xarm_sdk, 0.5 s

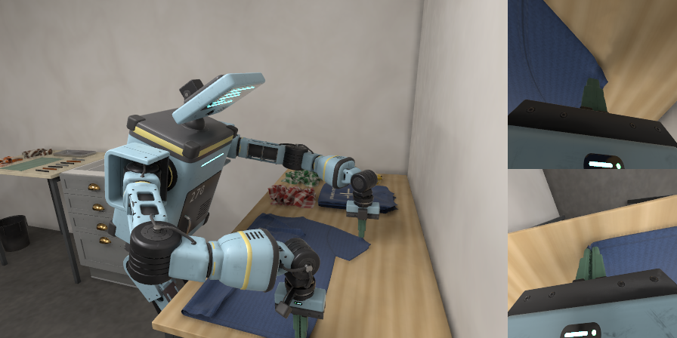R 529 -343 845, 1 0 -100, -100 -1 -1, 3. L 656 170 861, 1 1 -100, 100 1 1, 0. Base. Camera 654 -949 1448, -33 90 -29, 94 33 -5
right.set_servo_cartesian([529.3, -342.6, 844.6, -179.6, 0.1, -89.7])
right.set_gripper_position(20)
left.set_servo_cartesian([655.5, 169.8, 861.3, 179.7, -0.5, 90.7])
left.set_gripper_position(0)
base.move(0.0, 0.0, 0.0)

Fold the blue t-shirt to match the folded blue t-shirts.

right.set_servo_cartesian([527.3, -342.8, 851.4, -179.7, 0.1, -89.7])
right.set_gripper_position(8)
left.set_servo_cartesian([651.9, 169.6, 877.7, 179.8, -0.4, 90.7])
base.move(-0.2, 0.0, 0.0)
